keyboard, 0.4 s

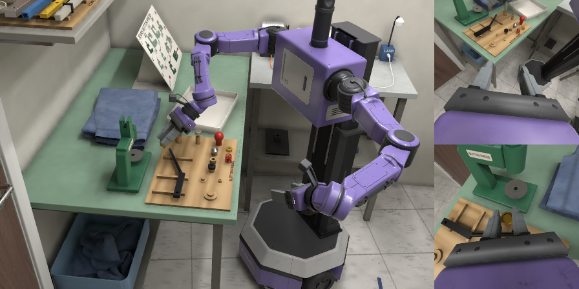R -163 926 1329, -68 65 -34, -45 -1 90, 26. L 211 822 944, -43 52 74, 88 5 48, 57. Base. Camera 1027, 2 58 82, 100 -3 0

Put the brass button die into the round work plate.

R> a44 f12 s3 k1 e4 j1 x26
